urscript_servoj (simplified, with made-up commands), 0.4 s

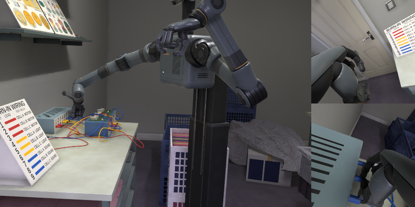R joints 29 73 -58 40 -115 57 -57, 427 -734 851, 27 -10 -96, -63 -77 -10, 0, tips 16 36 107, 25 56 109, 6 44 69, -13 40 61. L joints -7 57 56 136 81 -99 13, 392 439 1298, 20 -2 -98, -97 11 -20, 10, tips 18 -28 107, 26 -65 109, 6 -44 75, -13 -40 67. Torso joints 769. Base. Camera 923 1381 1307, -45 -88 -16, -89 45 4
right: servoj([0.5103, 1.2737, -1.0137, 0.7024, -2.0147, 1.0030, -0.9989])
right: rq_move(255)
right: set_thumb([0.016, 0.036, 0.107])
right: set_index([0.025, 0.056, 0.109])
right: set_middle([0.006, 0.044, 0.069])
right: set_ring([-0.013, 0.040, 0.061])
left: servoj([-0.1252, 0.9863, 0.9833, 2.3798, 1.4114, -1.7268, 0.2205])
left: rq_move(228)
left: set_thumb([0.018, -0.028, 0.107])
left: set_index([0.026, -0.065, 0.109])
left: set_middle([0.006, -0.044, 0.075])
left: set_ring([-0.013, -0.040, 0.067])
set_torso([0.769])
set_base([0.000, 0.000, 0.0000])

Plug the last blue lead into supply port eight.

right: servoj([0.5152, 1.2746, -1.0157, 0.7105, -2.0192, 1.0072, -0.9938])
right: set_thumb([0.020, 0.055, 0.096])
right: set_index([0.023, 0.036, 0.095])
right: set_middle([0.006, 0.044, 0.065])
right: set_ring([-0.013, 0.041, 0.058])
left: servoj([-0.1254, 0.9860, 0.9833, 2.3760, 1.4112, -1.7262, 0.2169])
left: set_thumb([0.017, -0.028, 0.107])
left: set_index([0.025, -0.065, 0.108])
left: set_middle([0.006, -0.044, 0.074])
left: set_ring([-0.013, -0.040, 0.066])
set_base([0.000, 0.000, 0.0005])
